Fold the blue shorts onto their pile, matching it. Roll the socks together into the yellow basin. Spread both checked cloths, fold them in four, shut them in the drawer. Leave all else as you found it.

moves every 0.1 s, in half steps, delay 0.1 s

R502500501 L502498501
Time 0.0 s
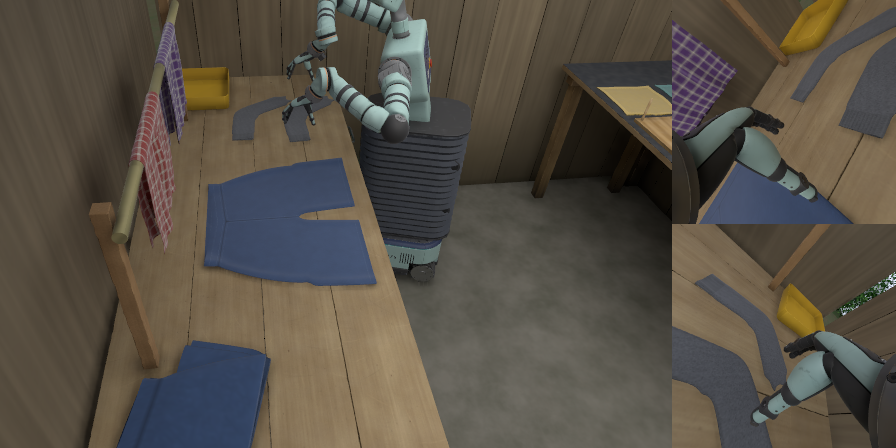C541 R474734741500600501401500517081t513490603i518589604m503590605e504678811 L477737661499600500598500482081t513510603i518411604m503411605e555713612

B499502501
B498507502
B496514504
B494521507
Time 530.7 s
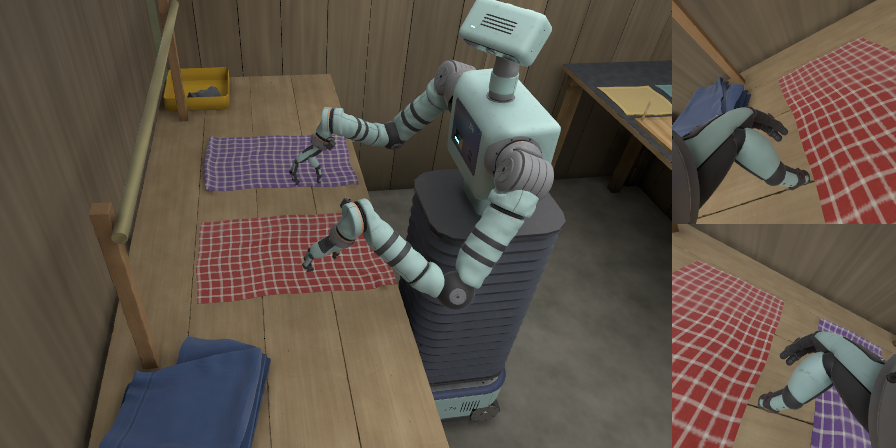C541 R486741576512596474401514505056t513505605i518574606m503574605e556729629 L499742492504596529593486533056t513495604i517426605m503427605e579729458

R479516484513478518500 L475518512484522512500
R480518482513478518500 L475518512484522512500
R480522482513482514500 L475522512484518509500
R477530483513488509500 L475530512484510505500
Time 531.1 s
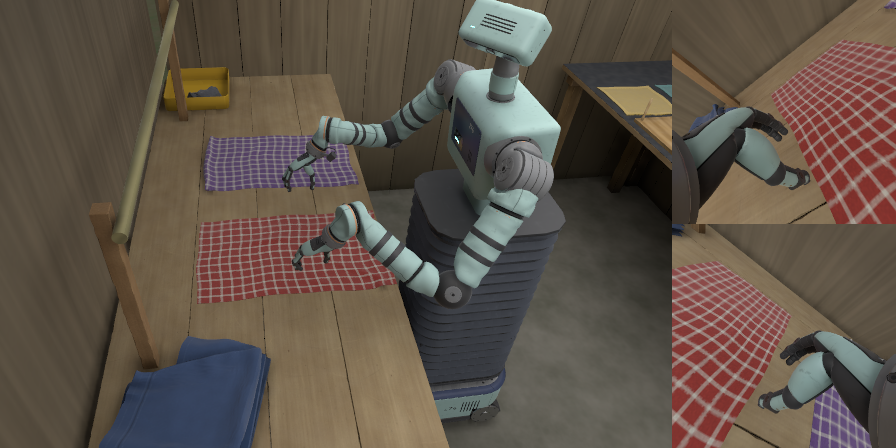C541 R481746573504599485401502489056t513505605i518574606m503574605e554728629 L493746494500599516598497518056t513495604i517426605m503427605e576727457

R477542480513494505500 L475542512485504503500
R477556480514500503500 L475556512486502501500
R480556482514500503500 L478556511488500498500
R484544487510500503500 L482544508489500499500
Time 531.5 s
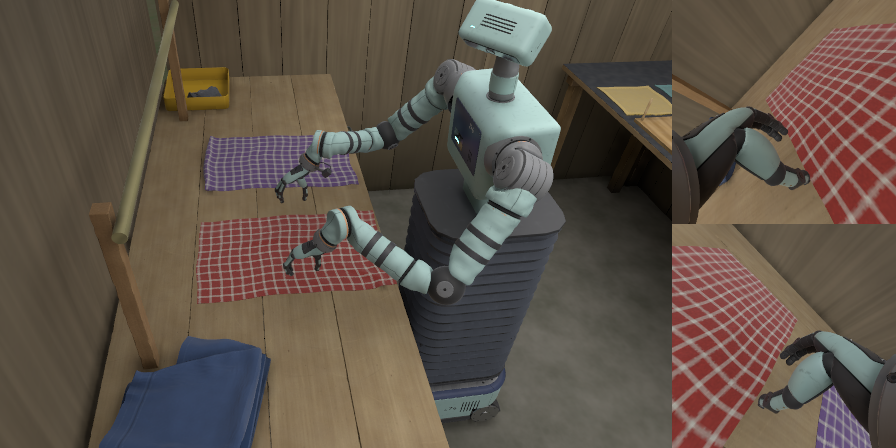C541 R475756569501600496401501485056t513505605i518574606m503574605e551727623 L487757496499600504599500514056t513495604i517426605m503427605e573727461

R492528493505500503500 L490528506493500501500
R499512497 L498512504
hold
hold
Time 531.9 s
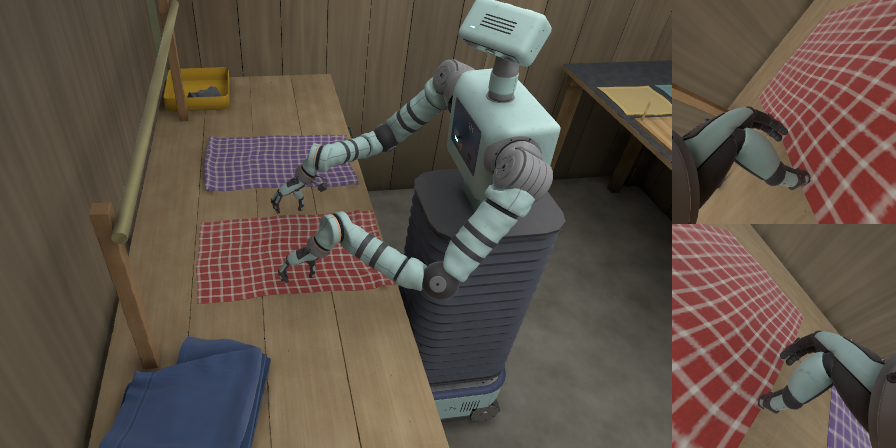C541 R473761567500600500401500485056t513505605i518574606m503574605e550728622 L484762497500600500599500514056t513495604i517426605m503427605e572727463

hold
R500504500 L503504499
R501510498 L503510499
R503516499 L503518499
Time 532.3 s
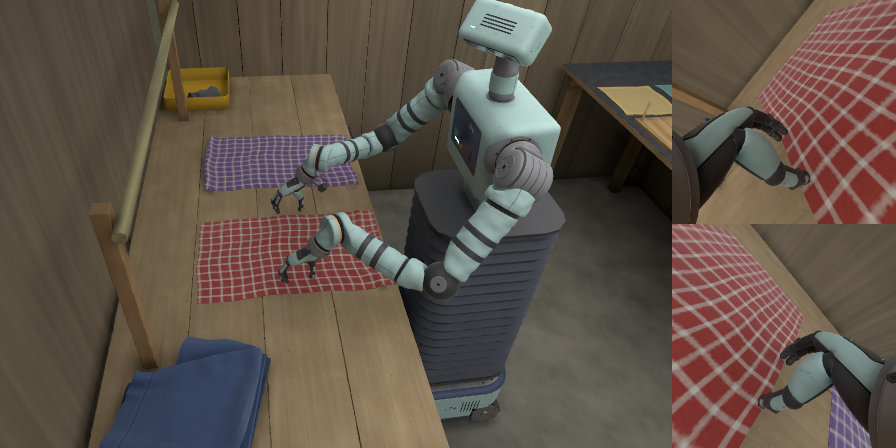C541 R473762567500600500401500485056t513505605i518574606m503574605e550728622 L484763497500600500599500514056t513495604i517426605m503427605e572727463

R504522500 L502522501
R505524498 L502522501
R504524500 L503524499
R503520499 L503520499
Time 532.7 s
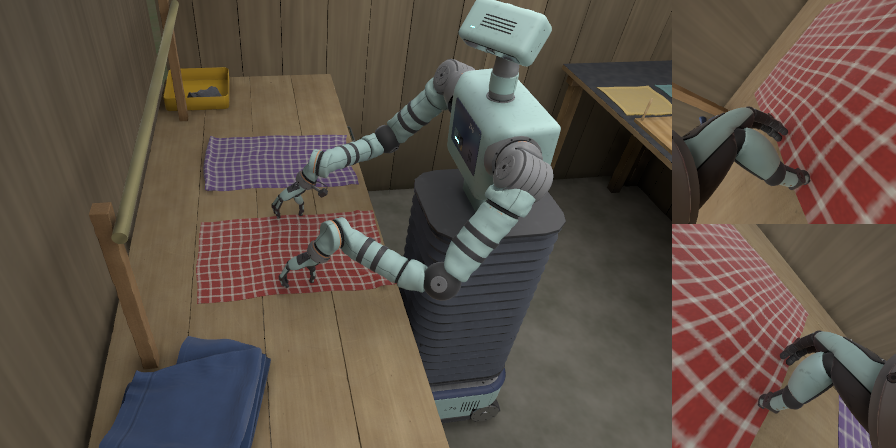C541 R474768567500600500401500485056t513505605i518574606m503574605e552729621 L485768497500600500599500514056t513495604i517426605m503427605e573728463

R503514499 L502512501
L502506501
hold
hold
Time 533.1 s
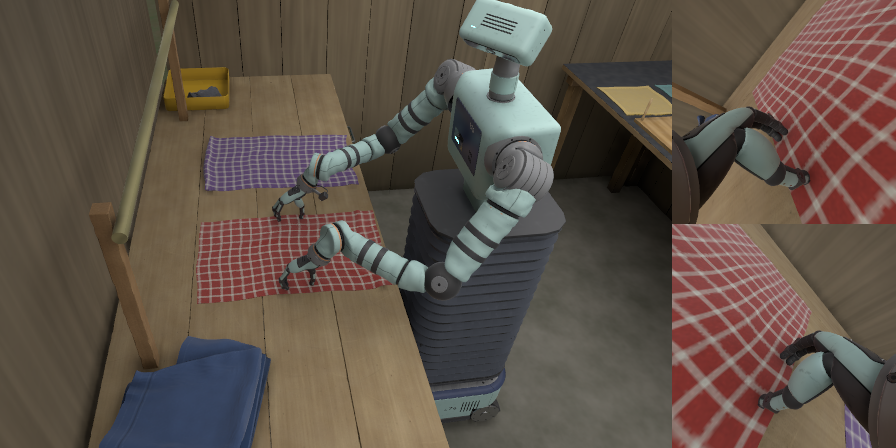C541 R474769567500600500401500485056t513505605i518574606m503574605e552729621 L484769497499600500599501514056t513495604i517426605m503427604e573728464

Rt500506500i500496500m500495500 Lt500494500i500505500m500505501
hold
Ri500496500m500495500 Lt500494500i500505500
Rt500504500i500496500m500495500 Lt500495500i500505500m500505500
Rt500504500i500496500m500495500 Lt500496500i500505500m500505500
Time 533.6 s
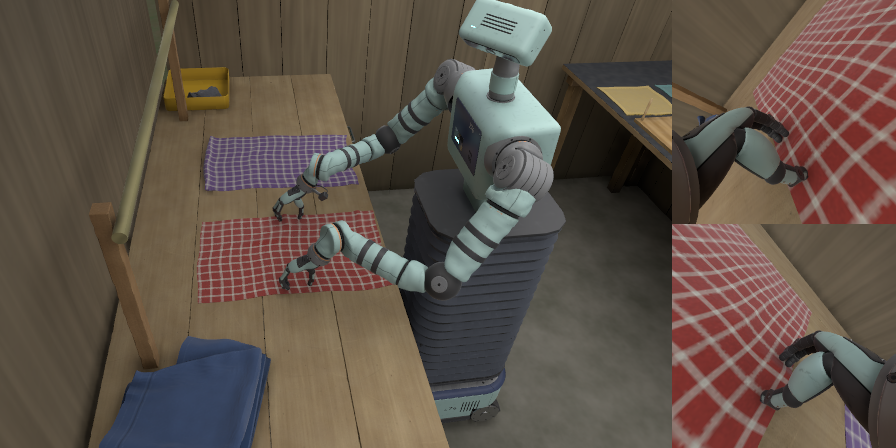C541 R474769567500600500401500485046t513511605i518570606m503569605e552729621 L484769497499600500599501514047t513490604i517431605m503430605e573728464

Rt500504500i500495500m500495500 Lt500496500i500505500
Rt500504500i500495500m500495500 Lt500496500i500505500m500504500
Rt500504500i500495500m500495500 Lt500496500i500505500m500504500
Rt500504500i500494500m500495500 Lt500496500i500505500m500504500
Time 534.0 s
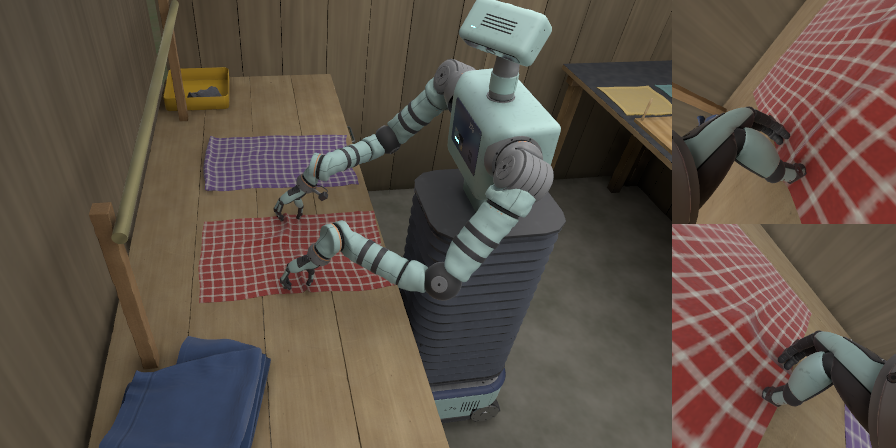C541 R474769567500600500401500485036t513515605i517564606m503563605e552729621 L484769497499600500599501514038t513486604i517436605m503435605e573728464

Rt500504500i500494500m500495500 Lt500496500i500505500m500504501
Rt500504500i500494500m500495500 Lt500496500i500505500m500504501
Rt500504500i500494500m500494500 Lt500496500i500505500m500504500
Rt500504500i500494500m500494500 Lt500496500i500505500m500505500
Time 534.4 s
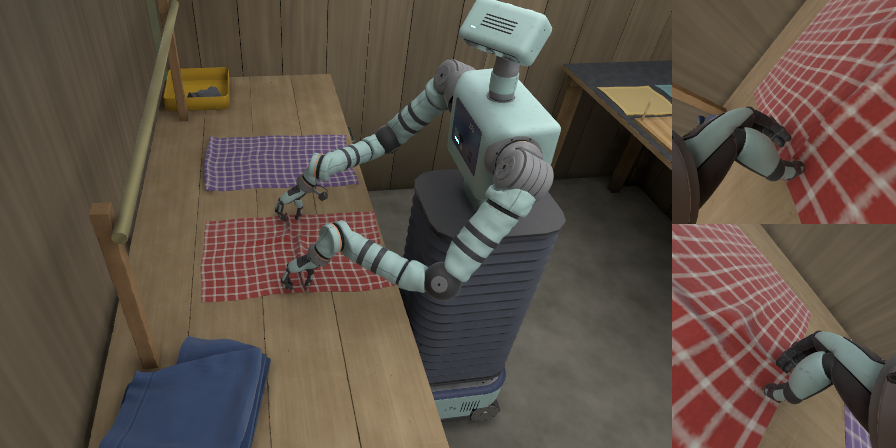C541 R474769567500600500401500485025t513520605i517557606m503557606e552729621 L484769497499600500599501514030t513482605i517441605m503439605e573728464

Rt500505500i500494500m500494500 Lt500496500i500505500m500505500
Rt500505500i500494500m500494500 Lt500495500i500505500m500504500
Rt500505500i500493500m500494500 Lt500495500i500505500m500504500
Rt500505500i500493500m500494500 Lt500495500i500505500m500504500
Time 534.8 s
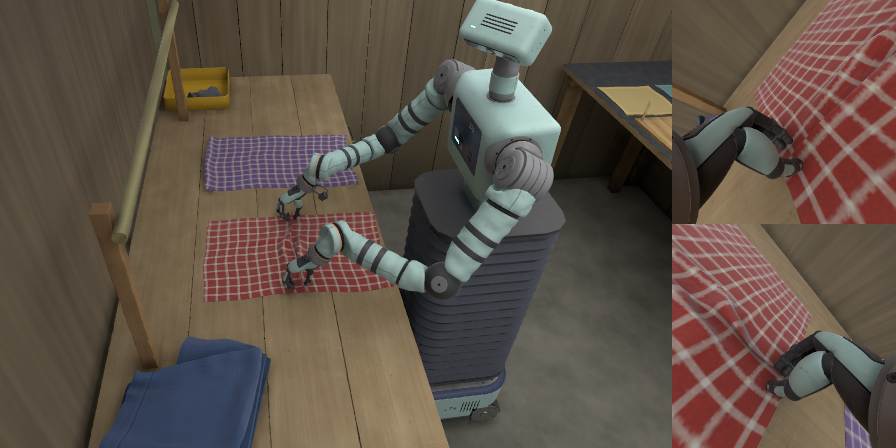C541 R474769567500600500401500485012t513525605i517549606m503550606e552729621 L484769497499600500599501514021t513479605i517446605m503444605e573728464

Rt500505500i500493499m500494499 Lt500495500i500506500m500504501
Rt500505500i500492498m500494499 Lt500494500i500506500m500504501
Rt500505500m500494500 Lt500494500i500506500m500505500
Rt500506500m500495500 L504506500t500494500i500507500m500505500
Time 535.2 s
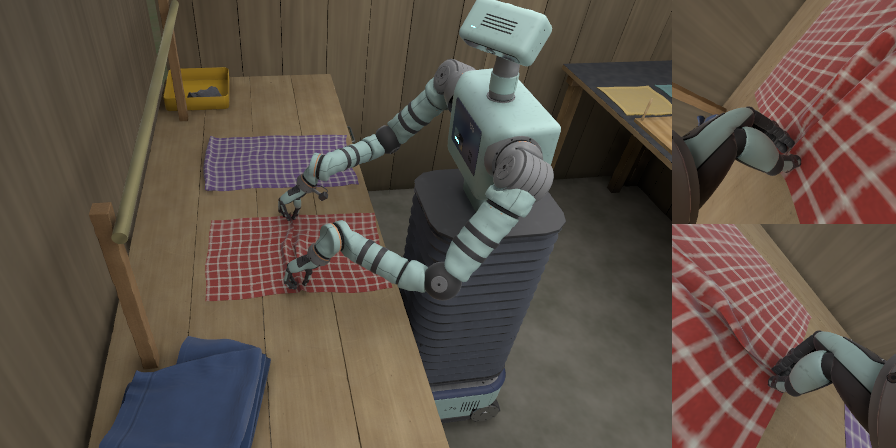C541 R474769567500600500401500485001t513529605i518542606m503543605e552729621 L484769497499600500599501514010t513473605i517452606m503450605e573728464

Rm500495499 Lt500494500i500507499m500505500
Rt501518493i498488495m501494496 Lt500493499i500507498m500505500
Rt503532484i497479489m501488493 Lt500496499i500505499m500505500
R500502500t506541475i496472483m502485490 Lt500498499i500502499m500506500
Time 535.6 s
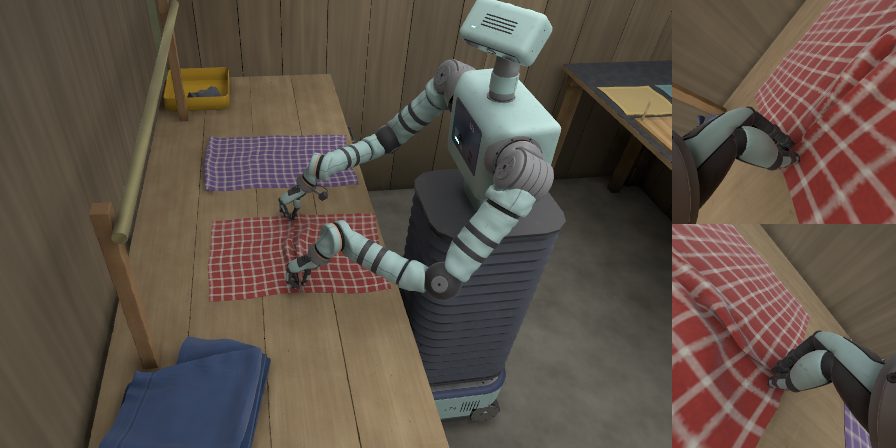C541 R474769567500600500401500485000t512530606i516541605m504541606e552729621 L485769497499600500599501514002t513470606i518456606m503455606e573728464

Rm501485491 Lm500506499
Lt501488497i499507498m500502499
Lt503474490i498515493m501506496
Lt505462480i497524487m501510493
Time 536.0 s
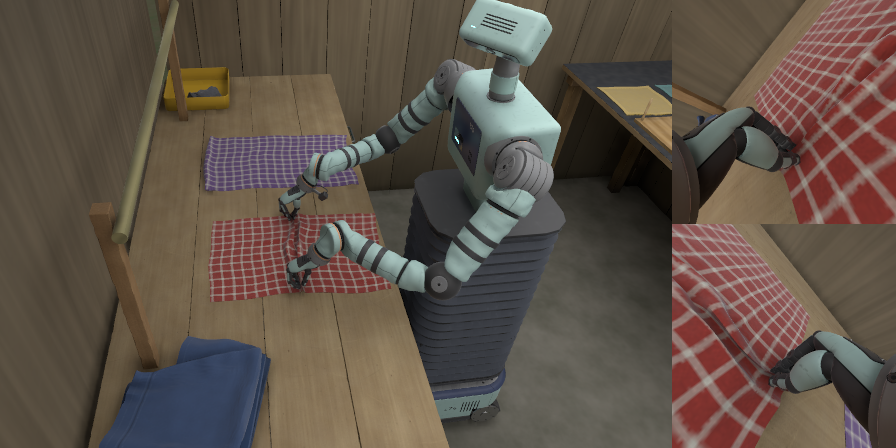C541 R474769567500600500401500485000t513530605i518540605m503539605e552729621 L485769497499600500599501514001t513471605i518458606m503459606e573728464

Ri495475484 Lt506460476i496527484m501512492
hold
hold
Lt505460476
hold
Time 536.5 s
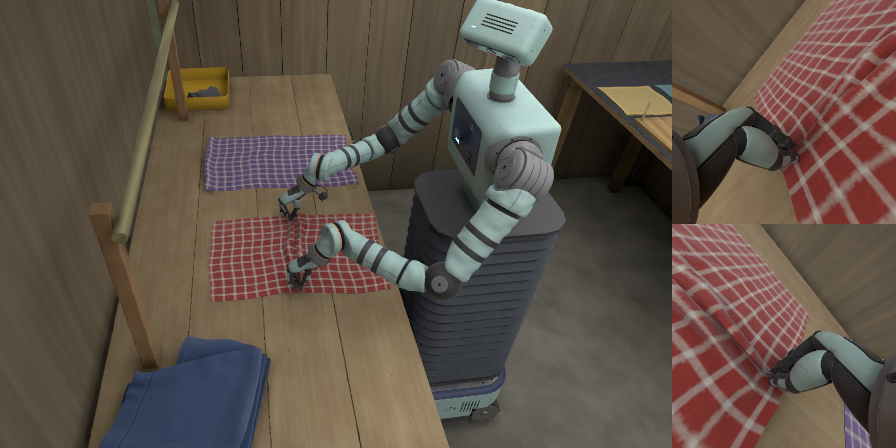C541 R474769567500600500401500485000t512531605i518540605m503539605e552729621 L485769497500600500599500514000t513470605i518458606m503458605e573728464

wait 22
R500494500 L501500498
R500488500 L498492499
R497480501 L498482499
R497472501501500503500 L500472500501500503500
R500468500 L500468500500500504500
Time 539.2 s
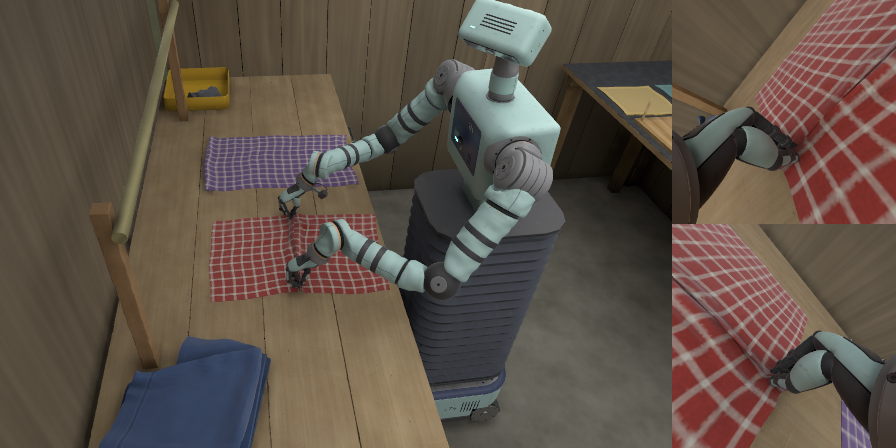C541 R473766567499600500401499485000t512531605i518540605m503539605e551728621 L484766497500600500599500514000t513470605i518458606m503458605e572728463

R500470500499500502500 L499470497
R499470502499500502500 L498470499499500502500
R497472501501500503500 L498472499499500502500
R498476499 L498476499499500502500e492492493
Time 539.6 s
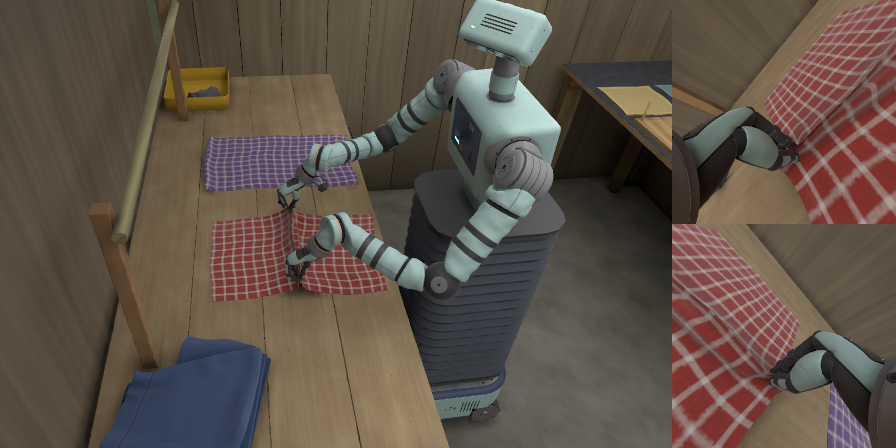C541 R473759567498600500401498485000t512531605i518540605m503539605e550727621 L484760497497600500599503514000t513470605i518458606m503458605e572727463

R500482500499500502500 L500482500499500502500
hold
R502498501
hold
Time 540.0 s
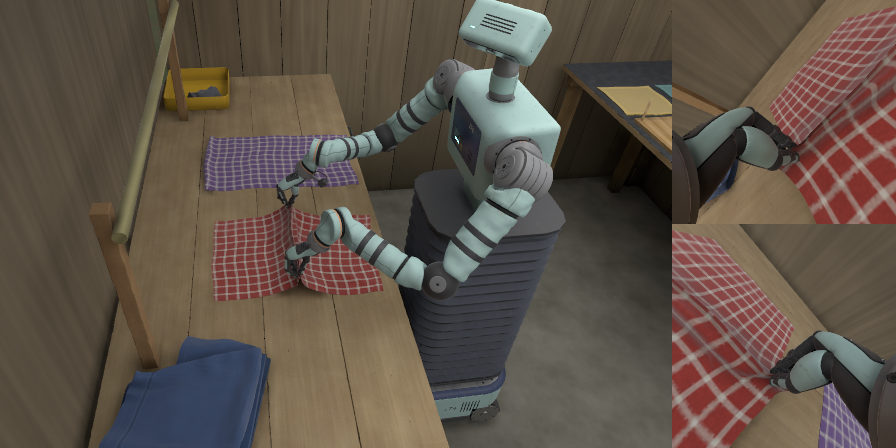C541 R472756567497600499401497485000t512531605i518540605m503539605e550727622 L483757497497600499599503514000t513470605i518458606m503458605e571726462

hold
hold
hold
L502498501
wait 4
R500488500 L500490500
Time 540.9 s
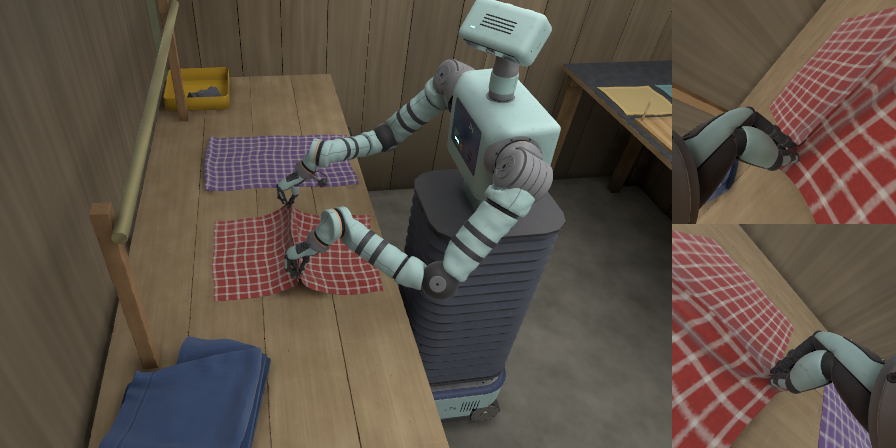C541 R472756567497600500401497485000t512531605i518540605m503539605e550727621 L483756497497600499599503514000t513470605i518458606m503458605e571726462

R496476498501500503500 L498478499501500503500
R494466499500500504500 L494464499500500504500
R491458500500500504500 L490456497500500504500
R489454499500500504500 L488454498500500504500
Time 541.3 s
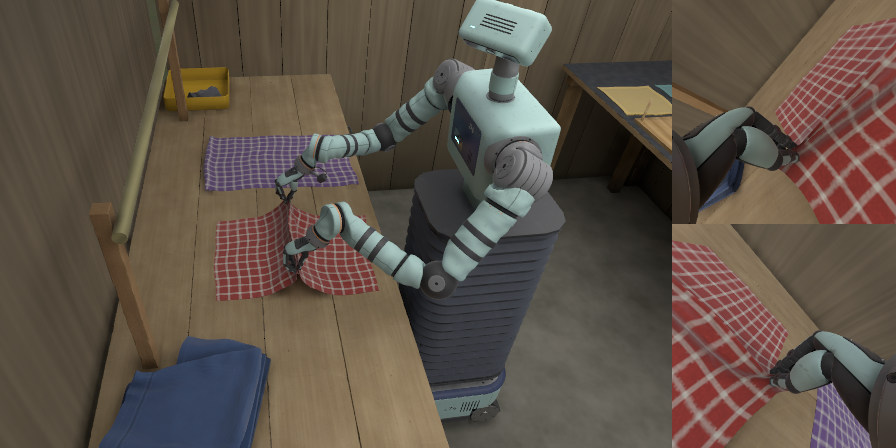C541 R471749567494600500401494485000t512531605i518540605m503539605e548726621 L482749497494600500599506514000t513470605i518458606m503458605e569725462

R488452498500500504500 L486454497498500504500
R485454498498500504500e478482499 L486454497498500504500
R485454498500500504500 L485454498499500506500
R485456498500500504500 L485456498499500506500
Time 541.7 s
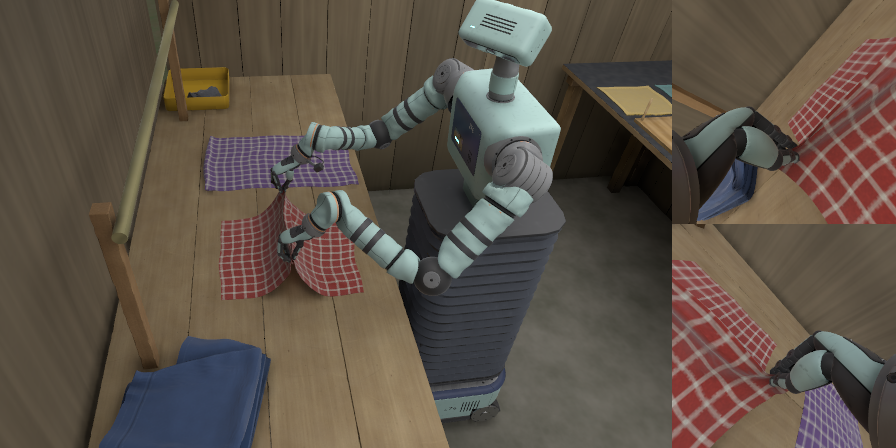C541 R467739566491600499402491485000t512531605i518539605m503539605e543722620 L478739496491600499599509515000t513470605i518458606m503458605e565722463

R483456498499500506500 L483456498500500504500
R483458498 L481458497500500504500
R483458498500500504500 L481458497499500506500
R481460497499500506500 L481458497
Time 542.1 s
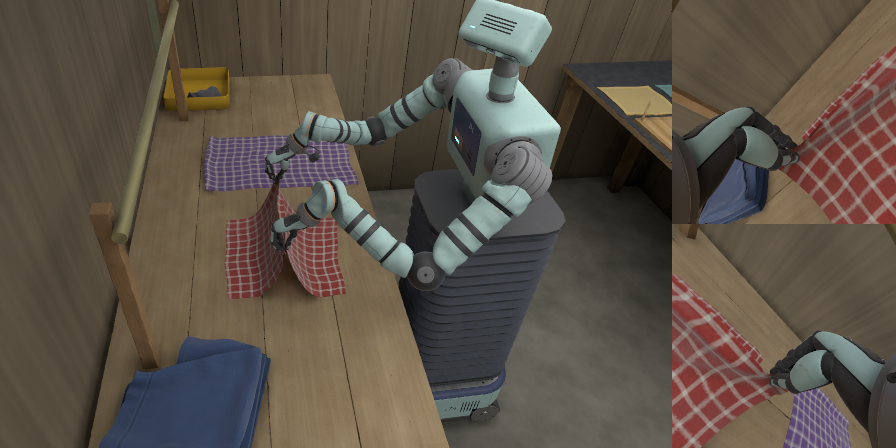C541 R463730566488599498402488485000t512531605i518539605m503539605e539719618 L473730495487599499598513514000t513470605i518458606m503458605e561718463

R481460497499502506500 L480460496499500506500
R479460497499500506500 L480462496499500506500
R479462497499500506500 L480462496499500506500e480476496
R477462496498500508500 L477460496498500508500
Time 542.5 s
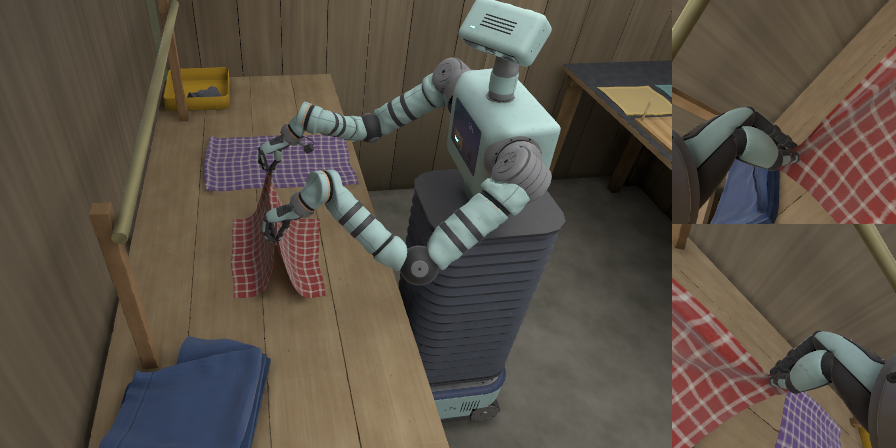C541 R458721565484599498402483485000t512531605i518539605m503539605e535715616 L468721494483599498598517514000t513470605i518457606m503458605e556714463

R477462496500500509500 L475462495498500508500m501513492
R474462497500500509500 L474462497498500508500
R472462496498500508500 L472464496500500509500
R472464496499500506500 L472464496501500507500
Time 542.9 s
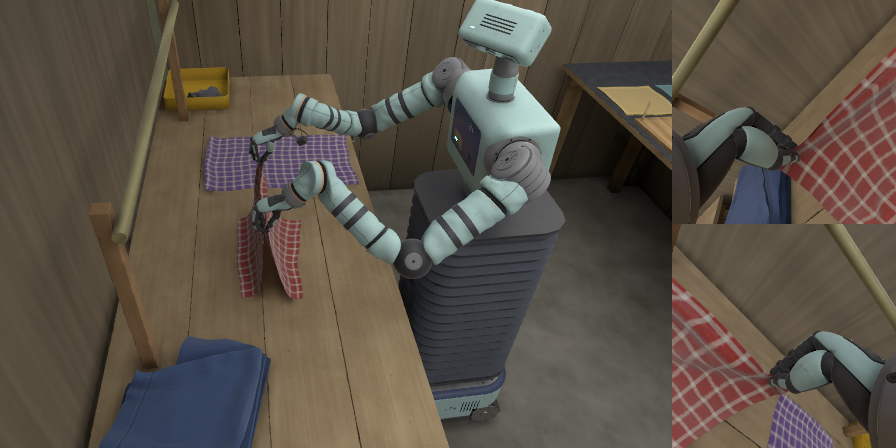C541 R451713564478597497404478486000t512531605i518539605m503539605e531710615 L462713494478597497596523514000t513470605i518457606m504458605e552708464

R471464495499500506500 L472464493499500506500
R468464496498500508500 L469464494498500508500
R468466496500500509500 L469466494498500508500
R468468496500500509500 L469468494500500509500
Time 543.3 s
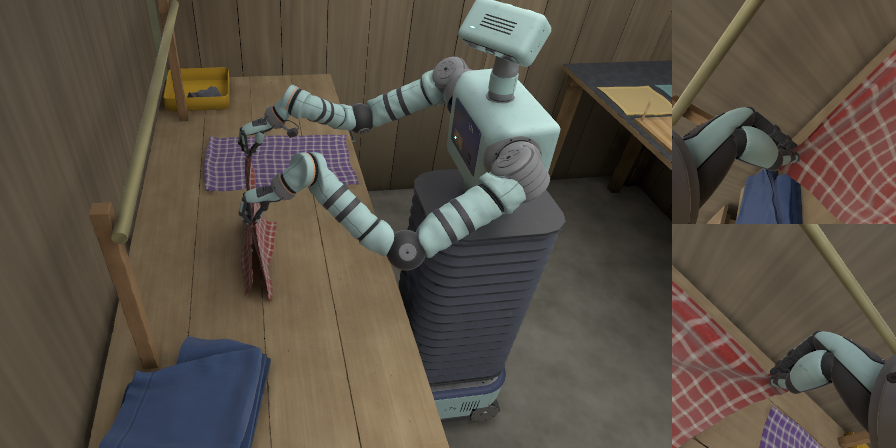C541 R444705563473596496405473486000t512531605i518539605m503539605e527704612 L455706492473596496595527514000t513470605i518457606m504458605e547702465

R468468496498500508500 L466468495500500509500
R466466495498500508500 L464466494498500508500
R466468495498500508500 L466468495498500508500
R472476496499500506500 L472476496499500506500
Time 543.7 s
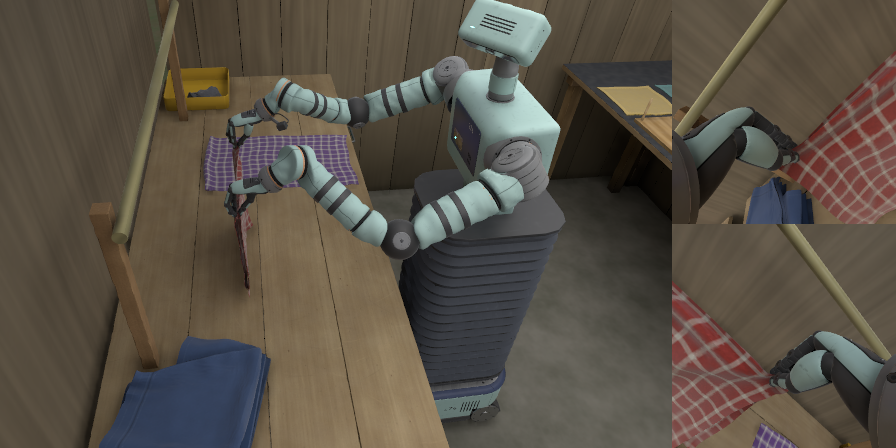C541 R435698562468595495406468486000t512531605i518539605m503539605e523697610 L446699491468595495594532514000t513469605i518457606m504458605e543696466

R480484498500500504500 L481484497500500504500
R489490499 L492490498
hold
hold
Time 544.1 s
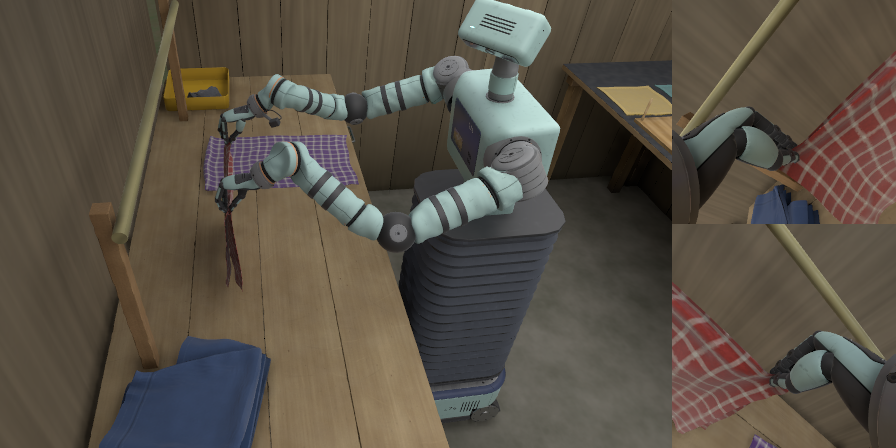C541 R432696561466594495407466486000t512531605i518539605m503539605e522694608 L443697491466594495593534514000t513469605i518457606m504458605e542693467

R504498500
hold
hold
hold
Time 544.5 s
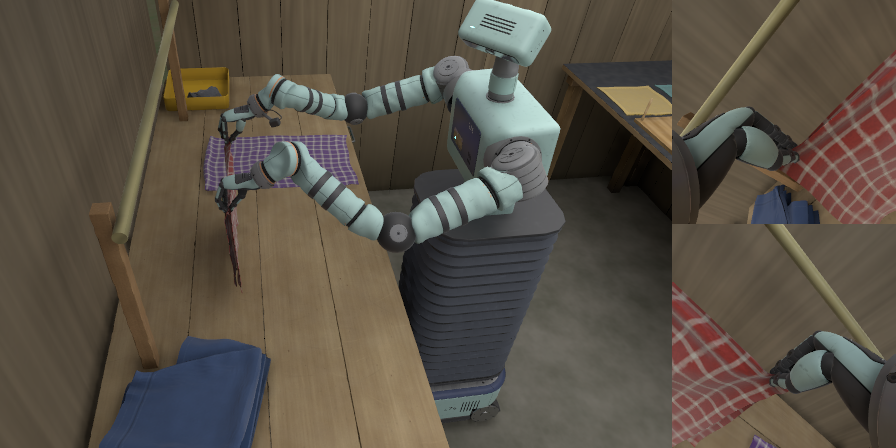C541 R432696561466594495407466486000t512531605i518539605m503539605e522694609 L443697491466594495593534514000t513469605i518457606m504458605e542693467

hold
hold
hold
hold
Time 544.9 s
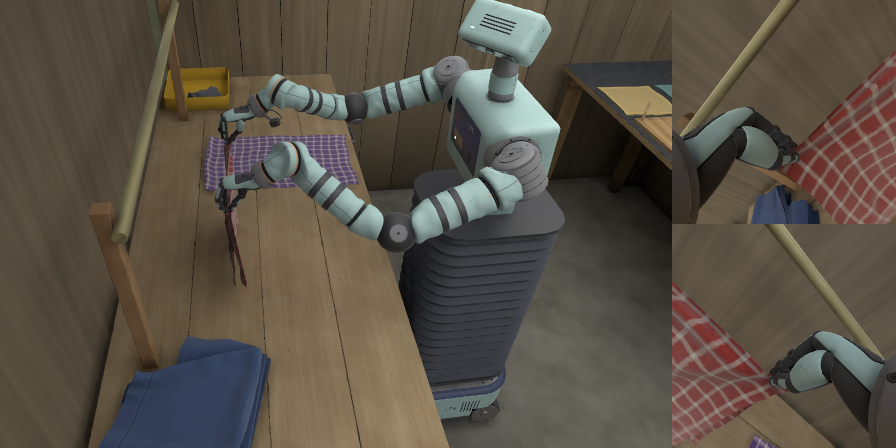C541 R432696561466594495407466486000t512531605i518539605m503539605e522694609 L443697491466594495593534514000t513469605i518457606m504458605e542693467

hold
hold
hold
hold
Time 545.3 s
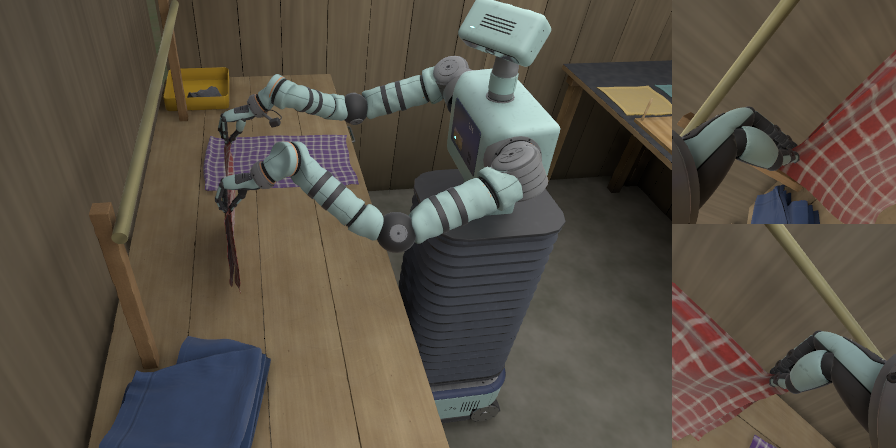C541 R432696561466594495407466486000t512531605i518539605m503539605e522694609 L443697491466594495593534514000t513469605i518457606m504458605e542693467

hold
hold
hold
hold
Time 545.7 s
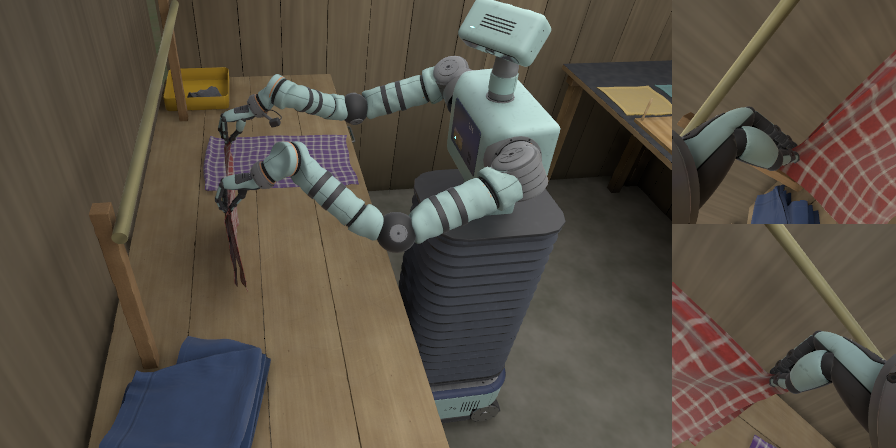C541 R432696561466594495407466486000t512531605i518539605m503539605e522694609 L443697491466594495593534514000t513469605i518457606m504458605e542693467

hold
hold
hold
hold
